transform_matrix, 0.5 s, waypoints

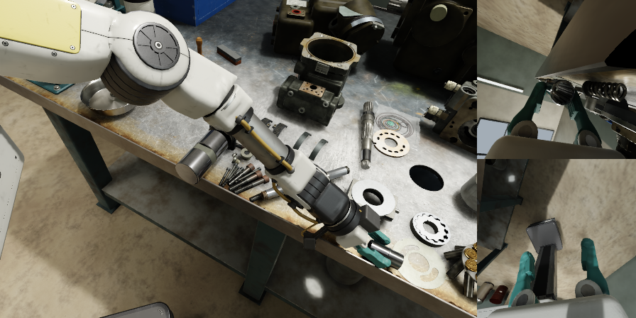R 398 -265 327, 0 0 -100, 0 -100 0, 72. L 658 24 33, 66 -54 -52, 58 81 -10, 30. Camera 324 -104 530, 21 61 -76, 96 -27 5
right matrix: 1.000 0.000 -0.002 0.398 0.000 -1.000 0.000 -0.265 -0.002 0.000 -1.000 0.327; gripper: 0.072
left matrix: -0.472 0.583 0.661 0.658 0.231 0.806 -0.545 0.024 -0.851 -0.104 -0.515 0.033; gripper: 0.030

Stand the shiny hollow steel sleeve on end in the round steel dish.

right matrix: 1.000 0.000 -0.001 0.398 0.000 -1.000 0.000 -0.264 -0.001 0.000 -1.000 0.328
left matrix: -0.457 0.636 0.622 0.588 0.479 0.765 -0.431 0.103 -0.750 0.101 -0.654 0.143; gripper: 0.000
